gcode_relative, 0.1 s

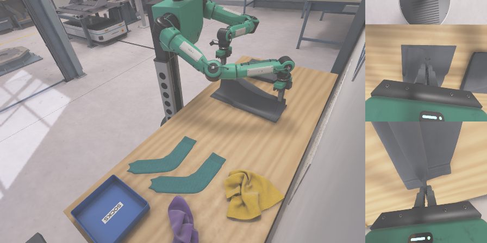R 790 -181 914, 10 -3 -99, 33 94 0, 7. L 386 -43 989, 1 -1 -100, 33 94 0, 5. Base. Camera 822 -1256 1646, -42 61 -67, 87 49 -10

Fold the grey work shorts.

T1 G91 G1 X-0.5 Y0.1 Z-1.7 A-0.6 B-0.3 C0.6 S7.4
T2 G91 G1 X-0.4 Y-0.3 Z-4.5 A-0.7 B0.3 C0.5 S4.2
